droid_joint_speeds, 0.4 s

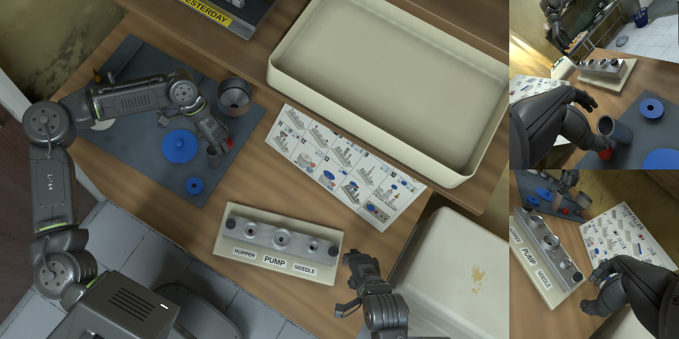R joints 126 78 -116 121 99 -57 3, 454 -260 172, 0 0 -100, 77 64 0, 33, tips 13 17 104, 20 62 105, 5 62 105, -8 34 55, -18 32 50. L joints 106 53 -107 90 133 -67 -66, 513 198 136, 0 0 -100, 5 100 0, 53, tips 13 -7 104, 20 -72 106, 5 -72 105, -9 -34 55, -18 -32 50. Torso joints 723. Base. Camera 182 -125 1251, 29 17 -94, 60 -79 5

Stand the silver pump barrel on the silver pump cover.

[0.00, 0.00, 0.00, 0.00, 0.00, 0.00, 0.00, 0.59, 0.000, 0.000, 0.000, 0.000, 0.000, 0.000, 0.000, 0.000, 0.000, 0.000, 0.000, 0.000, 0.000, 0.000, 0.000, -0.05, 0.02, 0.00, 0.01, -0.01, 0.05, -0.04, 0.35, 0.000, 0.000, 0.000, 0.000, 0.003, 0.000, 0.000, 0.003, 0.000, 0.000, 0.000, 0.000, 0.000, 0.000, 0.000, 0.000, 0.000, 0.000, 0.000]
